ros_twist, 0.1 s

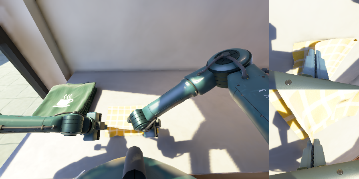R 390 -112 846, 35 -45 -82, 93 3 38, 2. L 383 154 845, 43 -26 -87, 90 3 43, 2. Base. Head 0 41. Camera 113 0 1340, 75 0 -66, 0 -100 0

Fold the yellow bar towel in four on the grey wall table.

right_twist: {linear: {x: -0.041, y: -0.010, z: -0.023}, angular: {x: 0.00, y: 0.00, z: 0.00}}
right_gripper: {position: 0.003}
left_twist: {linear: {x: -0.032, y: -0.002, z: -0.021}, angular: {x: 0.00, y: 0.08, z: 0.02}}
left_gripper: {position: 0.000}
cmd_vel: {linear: {x: 0.000, y: 0.000}, angular: {z: 0.00}}
head: {pan: 0.00, tilt: 0.00}
